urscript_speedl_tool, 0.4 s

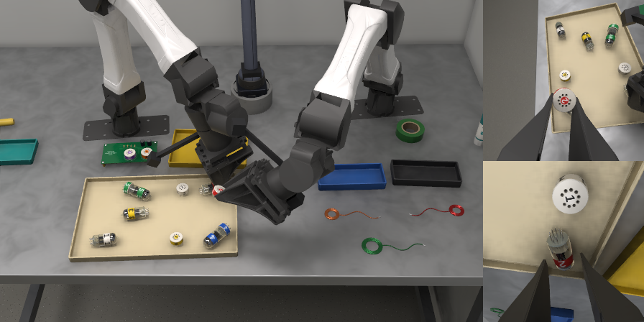R -74 929 880, 33 94 -2, -33 14 94, 39. L -52 818 751, -76 65 -3, 21 30 93, 24. Camera 955, -2 70 71, 100 2 0

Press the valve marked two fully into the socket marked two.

speedl(in_tool([0.000, 0.001, 0.011, 0.00, 0.00, 0.00]), a=5) # right
rq_move(123) # right
speedl(in_tool([0.000, 0.000, 0.000, 0.00, 0.00, 0.00]), a=5) # left
rq_move(208) # left
